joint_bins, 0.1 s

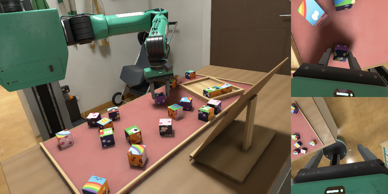R joints 115 45 -89 107 -67 102 -115, 514 -199 331, 0 0 -100, 0 -100 0, 110. L joints 101 88 -114 124 83 -80 21, 407 453 46, 0 1 -100, -27 -96 -1, 52. Torso joints 588. Base. Camera 1077 73 385, -83 38 -41, 46 88 -11

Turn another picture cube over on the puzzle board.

128 128 128 128 128 128 128 255 128 128 128 128 128 128 128 81 128 128 128 128
